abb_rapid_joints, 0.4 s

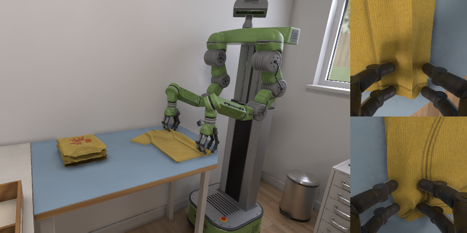R joints 1 -26 47 91 122 146 121, 396 -201 818, 0 0 -100, 100 0 0, 25, tips 18 -21 146, 18 21 146, -18 20 146, -18 -21 146. L joints -6 -34 61 80 128 137 135, 398 162 818, 0 0 -100, -100 -1 0, 34, tips 18 25 147, 18 -25 146, -18 -25 146, -18 26 147. Torso joints 699. Base. Camera 1133 945 1282, -54 -80 -27, -84 54 7
T_ROB_R: MoveAbsJ [0.9,-26.3,47.0,91.1,121.8,145.9,120.8], vmax, fine, tool0;
T_ROB_R: g_MoveTo 25.4;
T_ROB_R: Set_thumb [18.2,-20.8,145.9];
T_ROB_R: Set_index [18.4,20.6,146.0];
T_ROB_R: Set_middle [-18.4,19.6,146.4];
T_ROB_R: Set_ring [-18.4,-20.6,146.3];
T_ROB_L: MoveAbsJ [-6.4,-33.6,61.0,80.0,128.4,136.8,135.3], vmax, fine, tool0;
T_ROB_L: g_MoveTo 34.0;
T_ROB_L: Set_thumb [18.4,24.8,146.5];
T_ROB_L: Set_index [18.4,-25.2,146.1];
T_ROB_L: Set_middle [-18.4,-24.8,146.2];
T_ROB_L: Set_ring [-18.4,25.9,146.5];
Set_torso [699.0];
Set_base [0.0,0.0,0.0];

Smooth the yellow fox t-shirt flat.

T_ROB_R: MoveAbsJ [0.9,-27.4,47.0,92.1,121.7,145.9,120.8], vmax, fine, tool0;
T_ROB_R: g_MoveTo 42.8;
T_ROB_R: Set_thumb [18.2,-27.2,146.2];
T_ROB_R: Set_index [18.4,32.8,147.0];
T_ROB_R: Set_middle [-18.4,27.3,146.6];
T_ROB_R: Set_ring [-18.4,-27.4,146.5];
T_ROB_L: MoveAbsJ [-6.5,-34.3,61.0,80.6,128.5,136.8,135.3], vmax, fine, tool0;
T_ROB_L: g_MoveTo 47.1;
T_ROB_L: Set_thumb [18.4,28.9,146.5];
T_ROB_L: Set_index [18.4,-34.1,147.1];
T_ROB_L: Set_middle [-18.4,-35.0,147.3];
T_ROB_L: Set_ring [-18.4,30.0,146.5];
Set_base [0.0,0.2,0.0];
